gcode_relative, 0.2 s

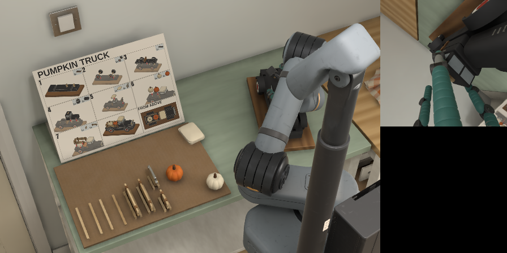R 552 -288 149, 73 -38 -57, -51 26 -82, 84. Base. Camera -516 731 1519, 58 -36 -73, -55 -83 -2

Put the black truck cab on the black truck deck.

G91 G1 X-0.7 Y-0.4 Z-4.8 A0.0 B0.0 C0.0 S71.0
